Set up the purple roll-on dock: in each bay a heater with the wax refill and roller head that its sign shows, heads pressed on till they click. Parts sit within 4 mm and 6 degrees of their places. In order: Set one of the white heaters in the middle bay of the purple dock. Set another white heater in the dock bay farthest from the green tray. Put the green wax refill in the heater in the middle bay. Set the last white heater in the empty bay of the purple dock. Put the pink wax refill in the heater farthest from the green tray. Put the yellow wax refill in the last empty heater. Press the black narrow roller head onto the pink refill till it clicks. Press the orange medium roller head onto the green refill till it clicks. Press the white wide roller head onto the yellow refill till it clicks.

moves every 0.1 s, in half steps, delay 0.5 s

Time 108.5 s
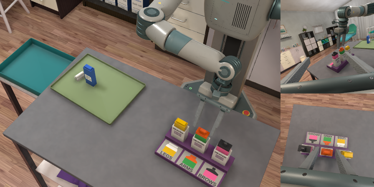C552 R557764421479593471418500558059e508701498 L638748416405507470471512595128e710802497

R390494589497464499500
R388500590498464501500
R388504590498464501500
R388506590498464501503e398530638
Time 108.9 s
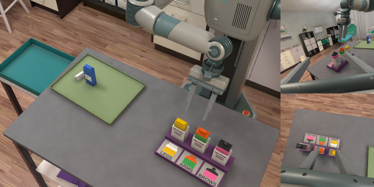C552 R546750429481593468414500552059e495692507 L638748417405507471472512595128e710802497

R388510590497464499500e408534642
R388512590497464499500e418532648
R387514592497464499500
R389514591497462499500
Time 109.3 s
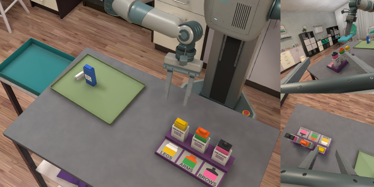C552 R528748442488592463406501534062e475694525 L638748417405507471471512595128e711802497

R389516591497462499500
R388516590496462500504
R389518591496464502500
R390520589496464502500
